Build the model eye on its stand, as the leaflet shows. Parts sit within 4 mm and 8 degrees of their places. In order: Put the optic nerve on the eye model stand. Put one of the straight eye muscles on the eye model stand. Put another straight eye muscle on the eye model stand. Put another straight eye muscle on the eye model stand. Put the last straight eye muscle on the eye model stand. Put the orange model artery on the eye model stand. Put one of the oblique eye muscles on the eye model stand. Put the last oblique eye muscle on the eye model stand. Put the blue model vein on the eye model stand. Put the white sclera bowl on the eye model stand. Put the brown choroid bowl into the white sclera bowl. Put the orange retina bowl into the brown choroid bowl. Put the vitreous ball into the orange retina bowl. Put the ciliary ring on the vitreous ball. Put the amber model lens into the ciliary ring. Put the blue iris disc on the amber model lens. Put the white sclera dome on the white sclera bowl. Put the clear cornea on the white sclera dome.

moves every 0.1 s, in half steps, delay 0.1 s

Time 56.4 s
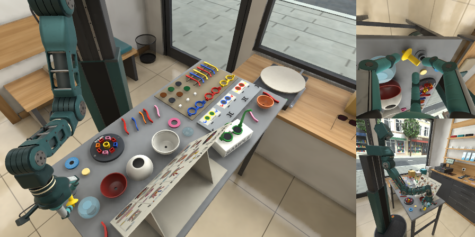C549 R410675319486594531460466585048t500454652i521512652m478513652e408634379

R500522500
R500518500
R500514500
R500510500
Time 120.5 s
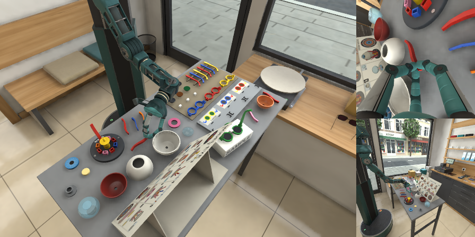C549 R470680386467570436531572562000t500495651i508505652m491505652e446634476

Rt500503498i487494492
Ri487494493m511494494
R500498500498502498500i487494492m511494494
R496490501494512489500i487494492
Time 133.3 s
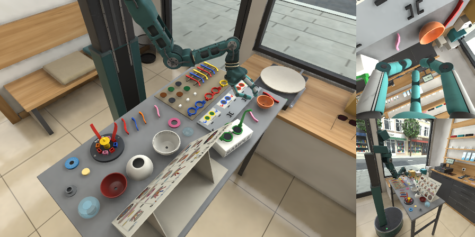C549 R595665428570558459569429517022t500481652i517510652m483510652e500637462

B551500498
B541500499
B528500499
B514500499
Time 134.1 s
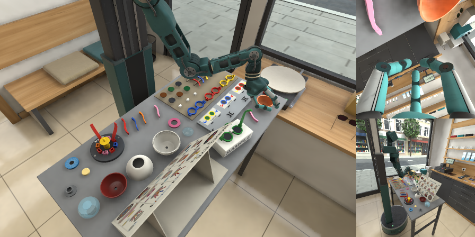C549 R605664418570558458568429517022t500481652i517510652m483510652e515637449

hold
hold
hold
hold
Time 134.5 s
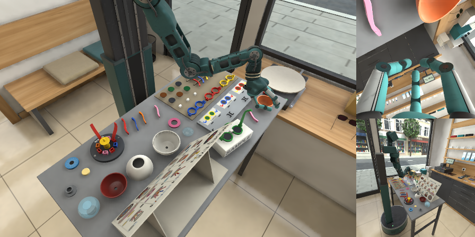C549 R606664417570558458568429517022t500481652i517510652m483510652e515637449

hold
R513504508497484507500
R527510518494466512500
R537514528490450517500
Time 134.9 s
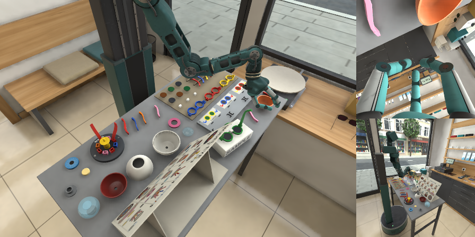C549 R609665420572560466569432527022t500481652i517510652m483510652e516636449

R538516537488440521500
R539514546486432525500
R538512551484428523500
R535512554483428521500
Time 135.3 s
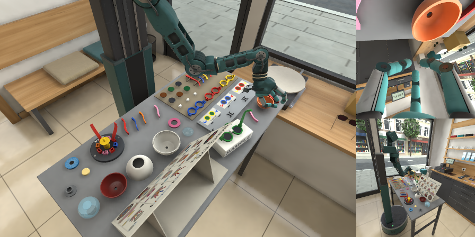C549 R617668430571570494556448564022t500481652i517510652m483510652e522633449

R529512553482428523500
R522508553480426521500
R518506553479426519500
R513506550477428519500
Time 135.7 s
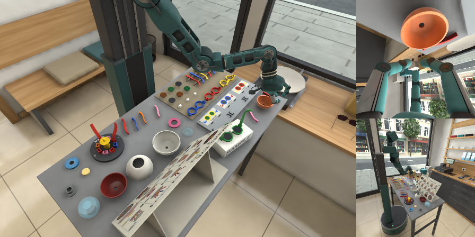C549 R622671442555581518520466592022t500481652i517510652m483510652e529628450

R509506548477428519500
R504506544475428517500
R501504540473430517500
R501504536471430515500
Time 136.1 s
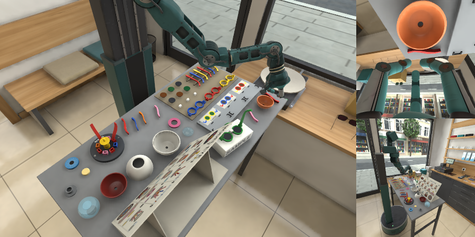C549 R623673453529593524466486593022t500481652i517510652m483510652e534623453

R500506534471430515500
R497508531469430515500
R495510528469432515500
R494514523472438512500
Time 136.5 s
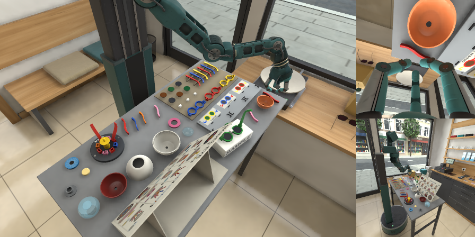C549 R622674458510599514429497571022t500481652i517510652m483510652e538618457

R495518518476446512500
R496526512481458508500
R499530508487470506500
R498520504
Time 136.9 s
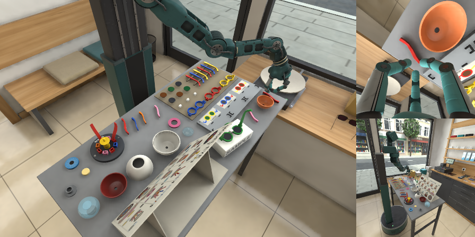C549 R621680461500600501410500544022t500481652i517510652m483510652e540616460

R500506500497496500500
hold
hold
R500506497
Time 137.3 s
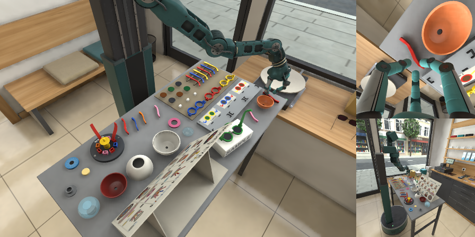C549 R621681461500600500410500543022t500481652i517510652m483510652e540616460

R500514497
R500518497
R502520499
R500518500
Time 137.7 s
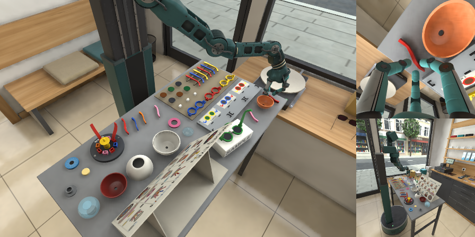C549 R621685461500600500410500543022t500481652i517510652m483510652e541615460

R500514500
R500510500
R500506500
hold
